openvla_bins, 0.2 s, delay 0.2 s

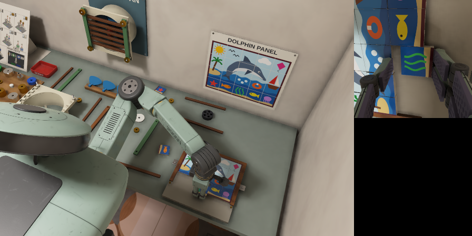R 93 253 1108, 3 53 85, -39 79 -48, 54. Base. Camera 1040, 4 -65 -76

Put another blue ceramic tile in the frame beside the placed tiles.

129 127 129 128 128 128 115 128 128 128
